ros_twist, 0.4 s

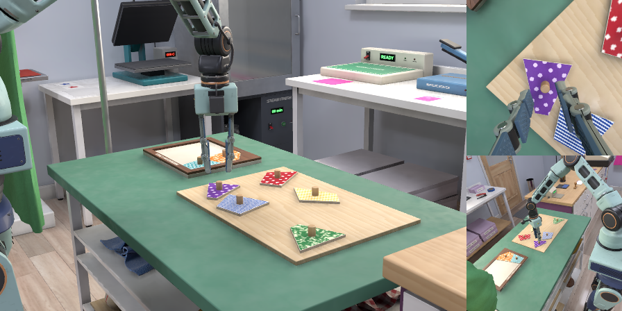R 531 -31 80, -1 0 -100, 88 -47 -1, 35. Base. Camera -133 -1168 477, 51 82 -28, 84 -54 -4

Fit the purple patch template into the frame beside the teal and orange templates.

twist: {linear: {x: -0.005, y: -0.004, z: -0.014}, angular: {x: 0.01, y: 0.00, z: 0.04}}
gripper: {position: 0.035}
cmd_vel: {linear: {x: 0.000, y: 0.000}, angular: {z: 0.000}}
